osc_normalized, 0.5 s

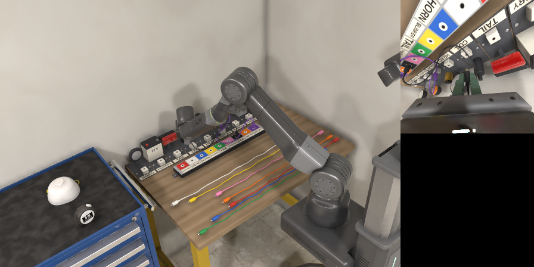R 757 116 114, 50 -35 -79, 57 82 -1, 13. Base. Camera -547 872 1205, 68 -42 -59, -58 -81 -9

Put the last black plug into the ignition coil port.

[0.045, -0.026, -0.227, -0.071, -0.107, 0.105, 1.00, 0.000, 0.000, 0.000]
